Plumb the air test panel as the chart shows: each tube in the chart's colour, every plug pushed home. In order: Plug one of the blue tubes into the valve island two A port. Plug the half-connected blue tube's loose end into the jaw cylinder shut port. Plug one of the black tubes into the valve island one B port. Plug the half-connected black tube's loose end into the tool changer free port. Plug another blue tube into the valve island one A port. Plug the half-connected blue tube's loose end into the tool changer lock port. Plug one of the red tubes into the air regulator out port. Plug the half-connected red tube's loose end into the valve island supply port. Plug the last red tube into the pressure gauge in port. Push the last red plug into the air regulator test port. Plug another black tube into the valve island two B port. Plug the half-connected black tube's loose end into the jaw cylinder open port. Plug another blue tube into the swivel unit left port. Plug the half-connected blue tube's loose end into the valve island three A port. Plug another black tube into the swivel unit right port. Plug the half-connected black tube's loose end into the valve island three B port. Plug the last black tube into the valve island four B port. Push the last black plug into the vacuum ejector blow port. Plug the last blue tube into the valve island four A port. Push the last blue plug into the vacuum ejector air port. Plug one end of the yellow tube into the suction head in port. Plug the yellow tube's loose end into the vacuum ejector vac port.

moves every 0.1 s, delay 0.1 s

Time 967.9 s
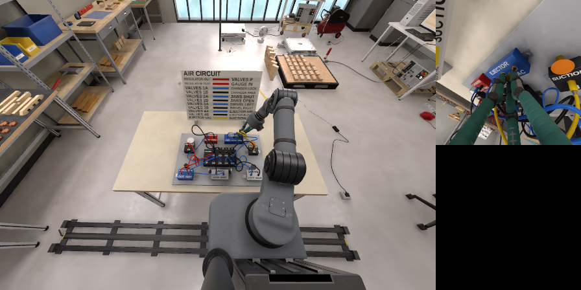C557 R539709407451587495587549499015e568602372 E500557

R501508501
R501509501
hold
R501509500500500499500
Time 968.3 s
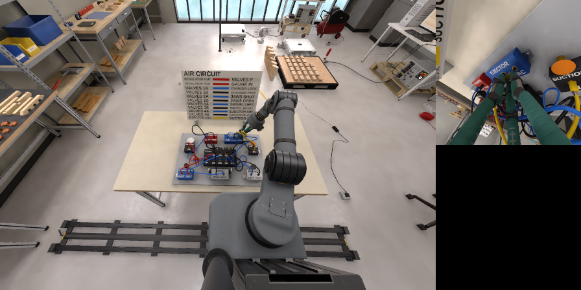C557 R540709409450586494586550499015e570604373 E500557

hold
hold
R501507500
R501506500
R500503501
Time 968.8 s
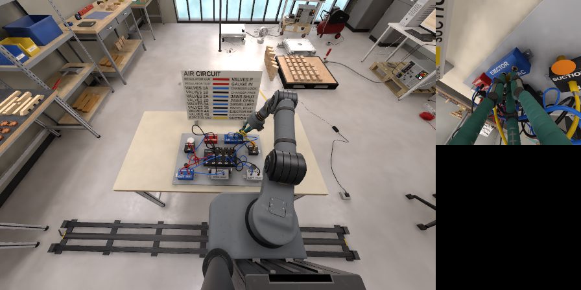C557 R540709408449586494586551499015e570604373 E500557

R500500501
R501501501
R501502501
R501504500
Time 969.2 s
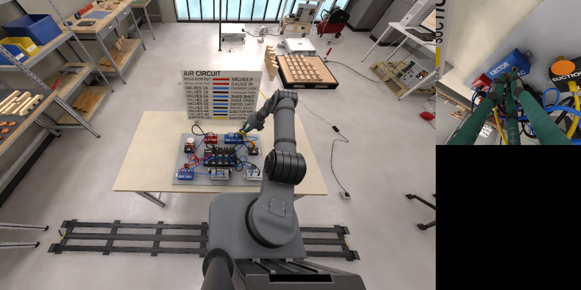C557 R540709408450587494587550499015e569603372 E500557

R501505500
R501505500
R501506500
hold
